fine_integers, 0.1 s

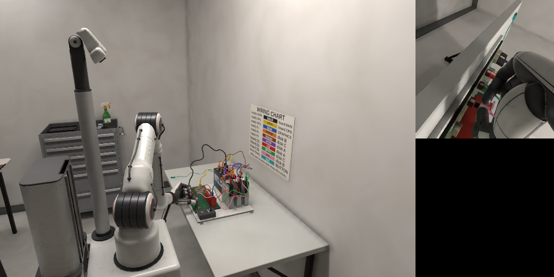R 421 471 47, 95 -1 -30, -2 99 -10, 0, tips 26 50 156, 26 79 157, 9 64 89, -14 62 79, -31 59 72. Base. Camera 36 -789 814, 32 90 -29, 94 -34 -1
42091,47122,4680,-899,18757,-752,24,2585,5022,15589,2581,7926,15705,919,6426,8885,-1441,6162,7894,-3140,5939,7201,0,0,0

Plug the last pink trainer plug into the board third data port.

41902,46992,4838,-615,17843,-790,0,2947,7106,14442,2837,6508,14946,919,6426,8814,-1491,6116,7931,-3093,5979,7169,6,-4,-1
